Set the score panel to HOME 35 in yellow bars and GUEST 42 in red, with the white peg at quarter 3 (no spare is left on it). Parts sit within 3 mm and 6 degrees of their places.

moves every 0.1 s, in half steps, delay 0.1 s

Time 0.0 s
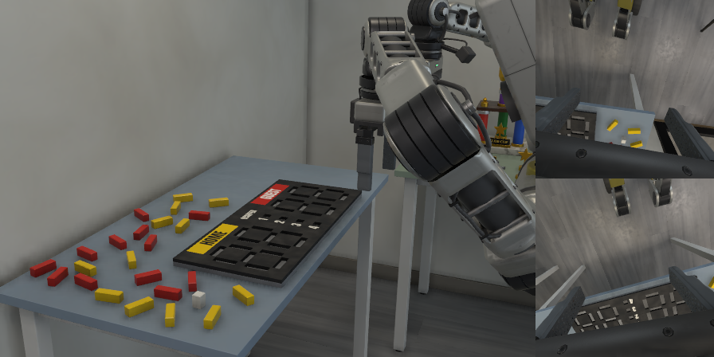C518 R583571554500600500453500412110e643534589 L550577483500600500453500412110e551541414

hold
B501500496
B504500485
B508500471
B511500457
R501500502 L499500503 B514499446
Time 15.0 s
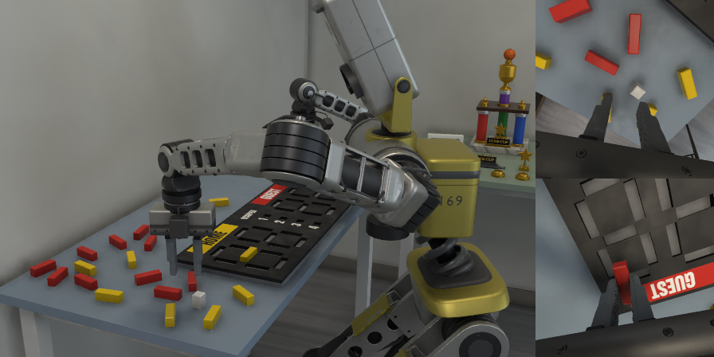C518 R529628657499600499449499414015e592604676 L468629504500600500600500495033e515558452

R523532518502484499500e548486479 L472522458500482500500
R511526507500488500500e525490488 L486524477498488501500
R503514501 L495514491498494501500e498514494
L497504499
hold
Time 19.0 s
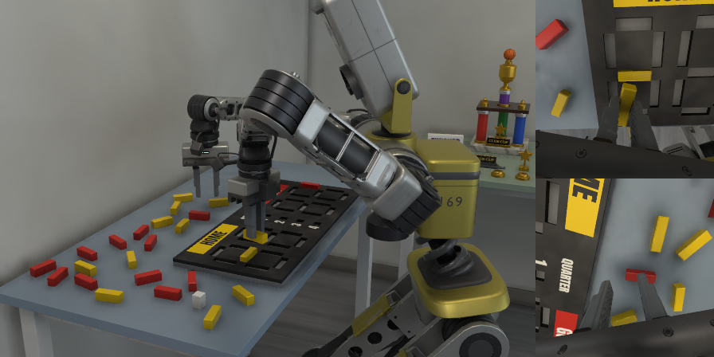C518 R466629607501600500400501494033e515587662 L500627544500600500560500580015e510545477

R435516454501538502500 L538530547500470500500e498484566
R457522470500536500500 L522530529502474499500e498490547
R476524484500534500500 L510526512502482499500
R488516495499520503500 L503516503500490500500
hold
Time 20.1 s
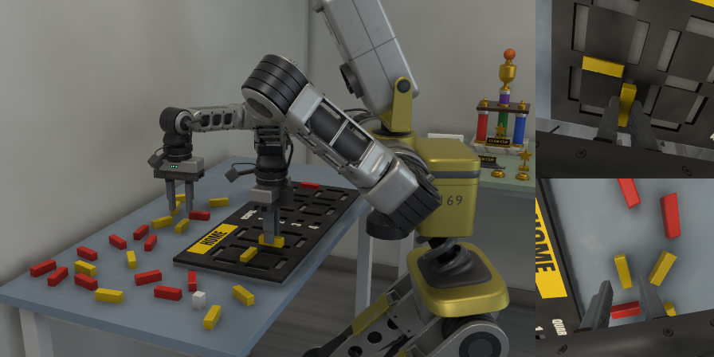C518 R453634598500600500404500528033e504588649 L507635553500600500540500592015e509542492

R503540501502498499500 L500526500
R502532499 L502518499
R499524498 L502514499
R498516501 L500512500
R500508500 L500508500
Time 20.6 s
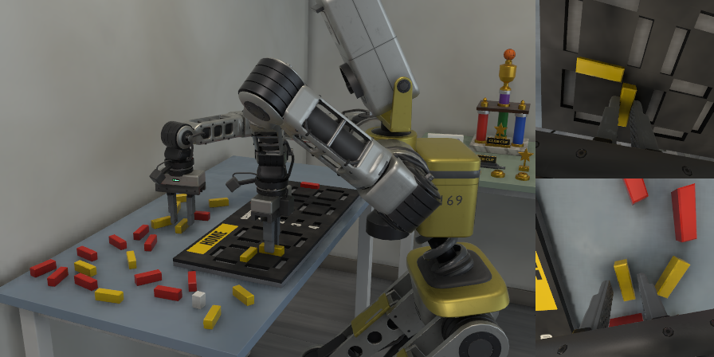C518 R454643598500600500404500527033e504592649 L507640553499600501540499592015e507543494

hold
R500500500
hold
R501500502500500500467 L500500500500500500518
hold
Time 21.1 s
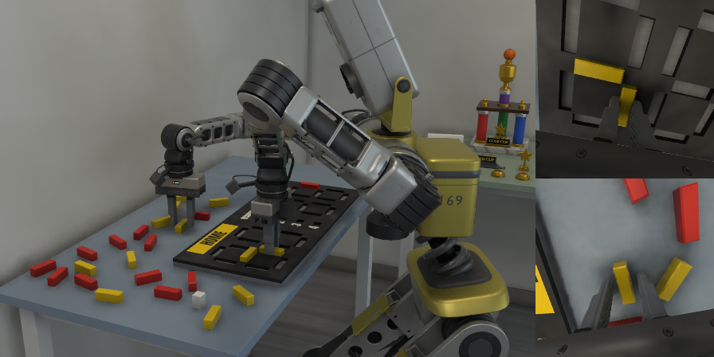C518 R454644598500600501404500527033e504592649 L507641553499600501540500592015e507544495

R500500500
hold
L500496500
R500492500 L500478500
R502480499 L499460496500502500500
R505454496500502500500 L492454482500506500500
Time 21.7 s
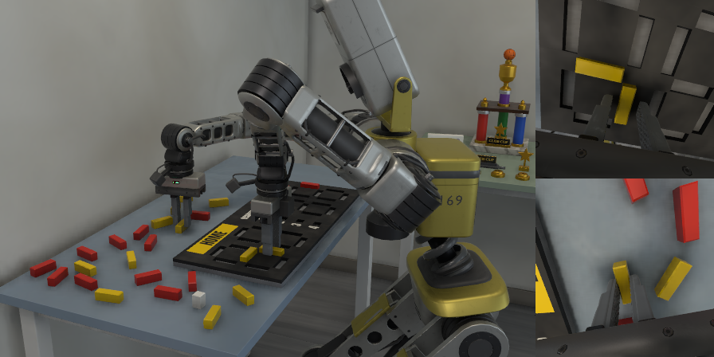C518 R454644598500600501404500527015e504592649 L507639553499600501540499592033e508543494

R515432493500504500500 L488458464500510500500
R544432480500504500500 L483470447500518500500
R574446468500506500500 L480482437500522500500
R592466458500506500500 L478492431497524499500
R599484456499506498500 L476496430497524499500
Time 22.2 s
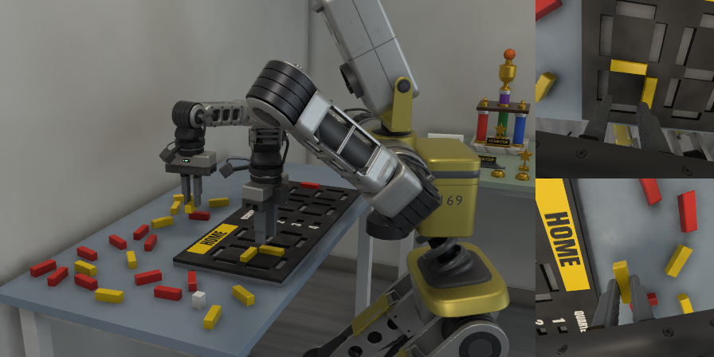C518 R463629594499600500405499530015e505586651 L504630542499600501551499586033e511543477

R601494455499506498500 L478500429500524500500
R601500455499506498500 L478500431500524500500e525520433
R603504455499506498500 L478502431498524501500e527520439
R601508455499506498500 L477506434498524501500e524526442
R588518459499506498500 L481514439500524500500e520528450
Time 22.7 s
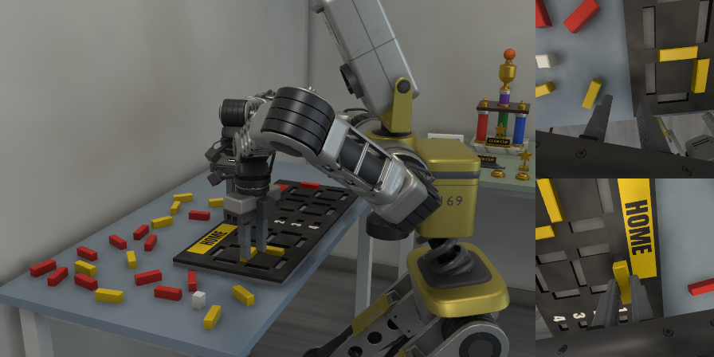C518 R491627582500600500406499535015e506584651 L498629523500600501570500571033e517549458

R570530469499506498500 L484518449500522500500e516526459
R544536480499506498500 L488520468498518501500e507520477
R522532489 L493518485498514501500
R507520496 L498512494
R502506499 L500504500500502500500
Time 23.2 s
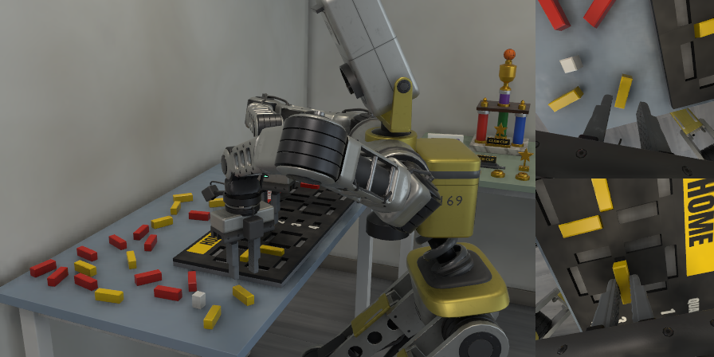C518 R507634575500600500408500540015e502586646 L494634511500600500582500557033e520555448

hold
hold
R499512503501502502500 L498518501
R499524503 L497534499e485522499
R501524502 L499538498e482532497
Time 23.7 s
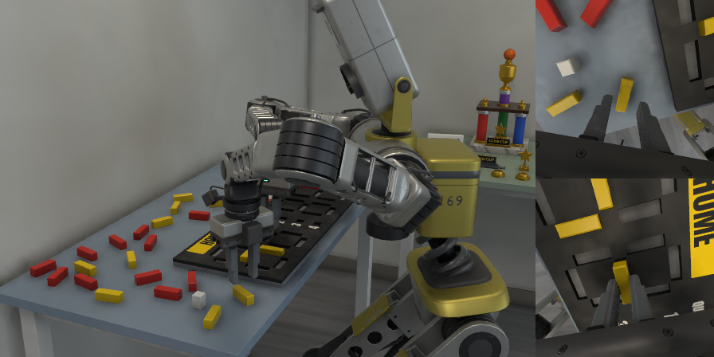C518 R507637575500600500409499541015e502587646 L494637511500600500583500556033e520556449

R500518500 L500534500e485526499
R500516500 L500526500500498500500e490516501
R500514500 L500516500
hold
L500502500
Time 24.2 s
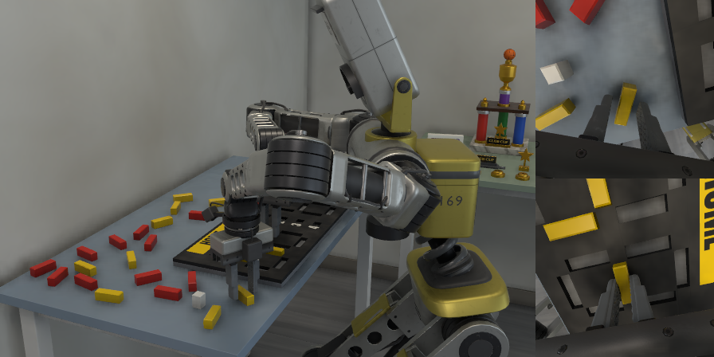C518 R507641575500600500409500541015e502590647 L494644511500600500582500557033e516562448

hold
hold
R500500500498500501518 L500500500500500500467
hold
R500500500500500500500
hold
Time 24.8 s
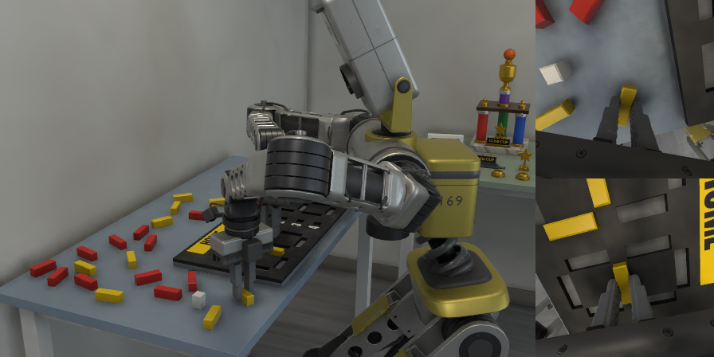C518 R507641575500600500409500541015e503590647 L494644511500600500582500557015e516562448

hold
hold
R500496500 L500498500
R500478500 L500494500
R494458502e502468499 L500488500500502500500
R472452511500504500500 L500474500500510500500
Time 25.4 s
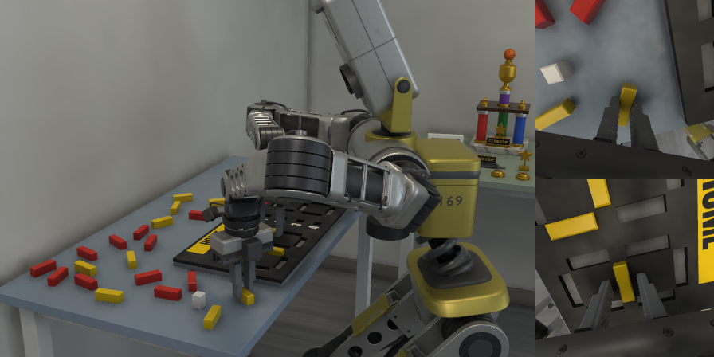C518 R507639575500600500409500541033e503589647 L494644511500600500582500557015e516562448

R447454523500510500500 L501458502500518500500
R427468534500514500500 L506446511500526500500
R415484537500516500500 L512444519500534500500
R410494539500518500500 L521454533500538500500
R408498542500518500500 L527466544500538500500
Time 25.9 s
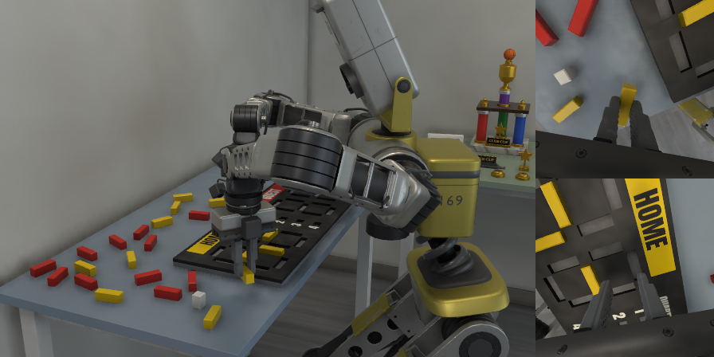C518 R492629582500600500413500549033e506585652 L495632513500600500592500539015e519558448

R408500542500518500500 L533478550500536500500
R408500540501518502500 L534488554500536500500e479478545
R408500540501518502500 L535498556499538498500e474480550
R408502540501518502500 L535502556499538498500e472486551
R410502539501518502500 L534508554502536499500e474492550
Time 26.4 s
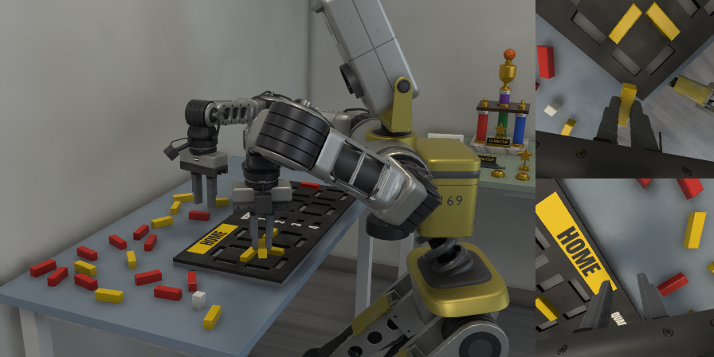C518 R466629593500600499423500564033e506585652 L504627527500600499600500504015e513552459

R412504539503518501500 L533516550502536499500
R419510534500518500500 L528524543502536499500
R431516528501518502500 L521530533500536500500
R454522519501514502500 L510528520500530500500
R475524508501510502500 L504520507502522499500
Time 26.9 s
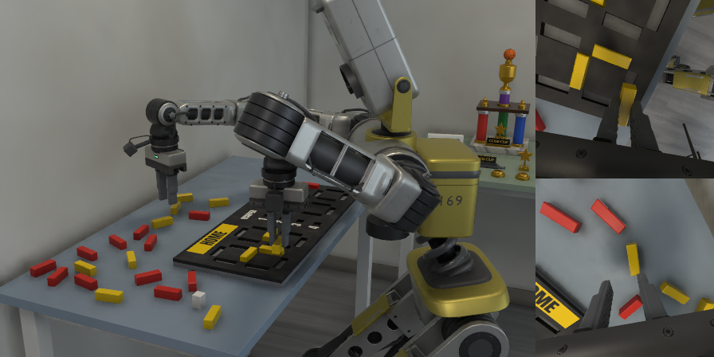C518 R443631603500600500435500576033e501586644 L512632540500600500595500470015e506552473

R490516501 L500512500502512499500
L500504500500504500500
hold
R500500500
R500504500 L499502498
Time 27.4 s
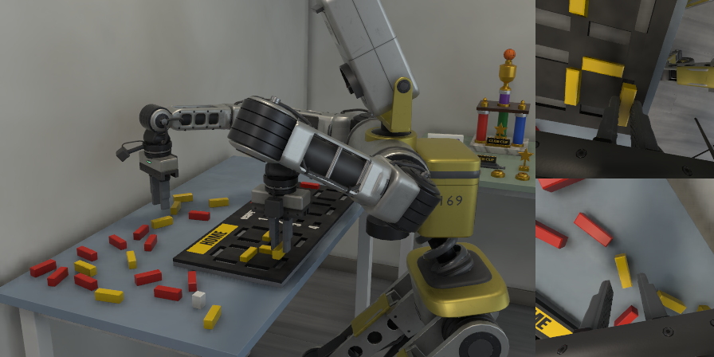C518 R440634604500600500439500579033e500587643 L512635541500600500591500459015e504554474

R500520500500502500500 L499512498
R501536497 L500524500
R501540497 L500524500
R500534500 L500518500
R500526500 L500514500
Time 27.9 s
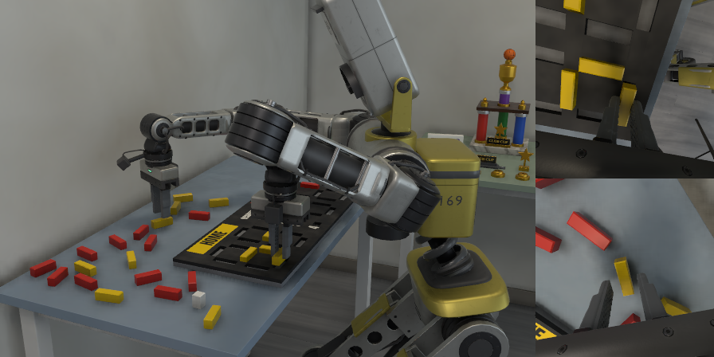C518 R440640604500600500439500580033e500590643 L512639541500600500591500459015e503556475

R500516500 L500514500
R500508500
hold
hold
hold
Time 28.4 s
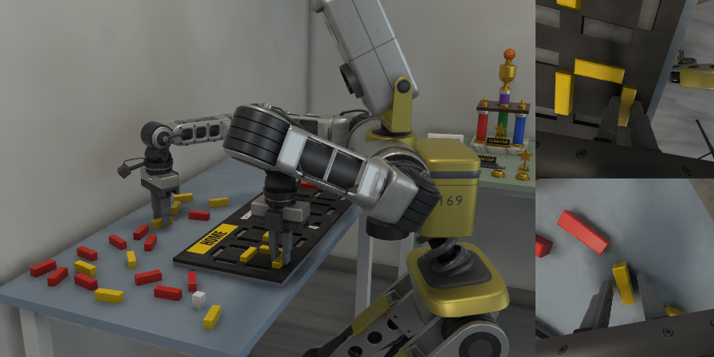C518 R440644604500600500439500580033e501592643 L512641541500600500591500460015e502557476

R500500500500500500467 L500500500500500500518
hold
hold
hold
R500496500 L500488500
R500488500 L500468500
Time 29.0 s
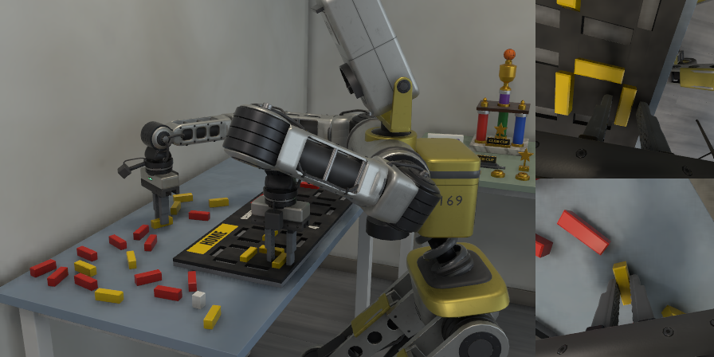C518 R440644604500600500439500580015e501592643 L512641541500600500591500460033e502557476

R503468497500498500500 L492454488500498500500e522476470
R507444496500494500500 L478452465500496500500
R525430488500486500500 L466460446500494500500
R553436477500482500500 L455476430500494500500
R578454467501480497500 L448488422500492500500
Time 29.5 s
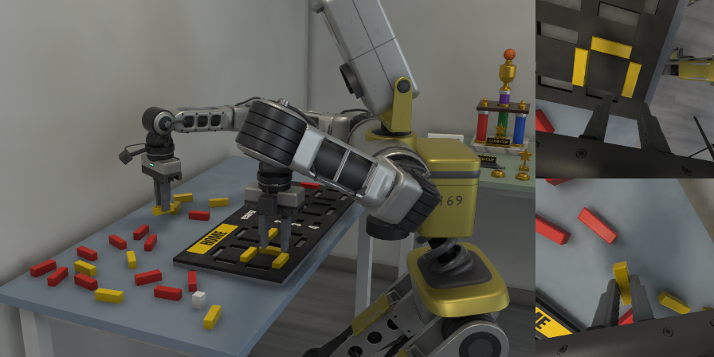C518 R442635603499600500437500577015e501587644 L509631536500600500592500461033e508554465

R590472461501478497500e519486527 L447496420500492500500
R596488459499478498500e519490526 L447500420498492501500
R596498459499480498500 L448500422498492501500
R595504457499480498500 L448500422498492501500e537522452
R597506456499478498500 L449502420498492501500e535520459
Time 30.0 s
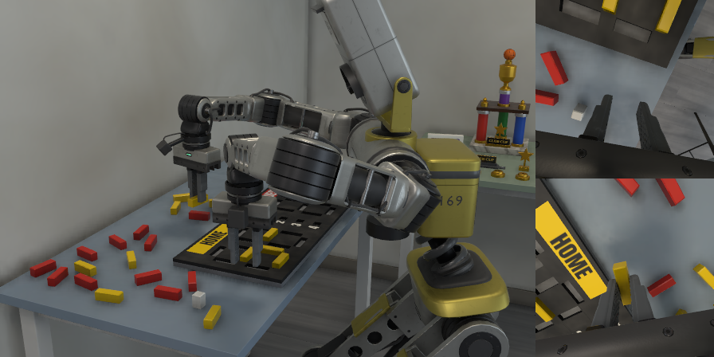C518 R467626592499600501421499562015e506584651 L494629512500600501595500469033e519562445

R590514461499478498500 L451506425498492501500e528522468
R575528466499478498500 L457514436500492500500e520522477
R553536475499480498500 L468520453500492500500
R529536486499486498500 L481524473498494501500
R511526494500490500500 L491520486498496501500
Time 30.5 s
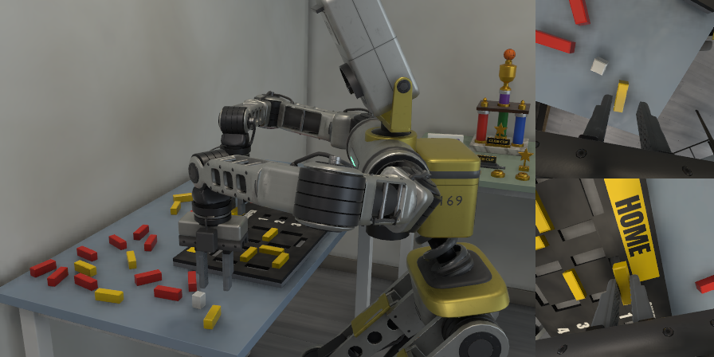C518 R489632583500600501410499544015e506586652 L482632493500600501597500476033e526568437

R502512499
hold
hold
hold
R500514500497500499500 L500518500
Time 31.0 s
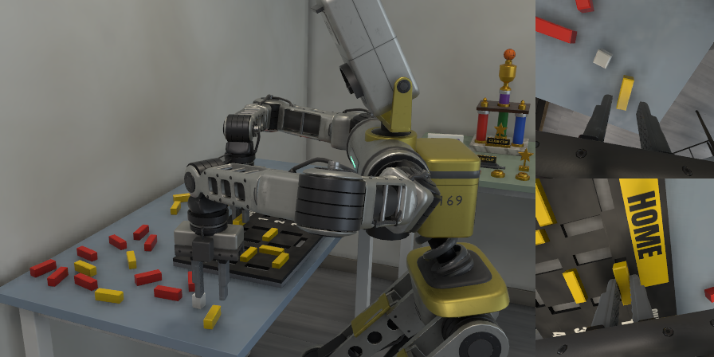C518 R490635582500600501409499540015e506588652 L481634492500600500598500478033e526569437

R502526499497502499500 L500536500
R501526502 L500540500501500502500
R500518500 L500534500
R500514500 L500524500
R500512500 L500516500
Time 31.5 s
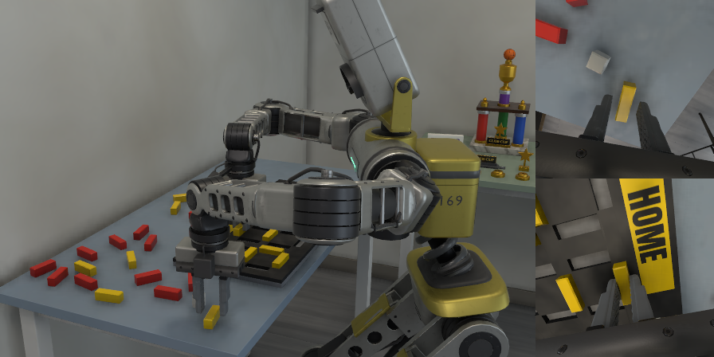C518 R490640582500600500409500541015e507590653 L481643492499600500598501478033e525572436

R500506500 L500508500
R500502500
hold
hold
R500502500500500500518 L500500500500500500467
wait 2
